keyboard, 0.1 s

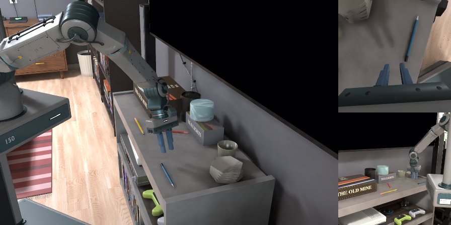R -9 606 1017, 18 96 -23, -79 0 -61, 25. Camera 1342, 0 41 91, 100 0 0

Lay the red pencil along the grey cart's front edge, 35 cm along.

> d1 r1 w26 k1 q5 l1 z3
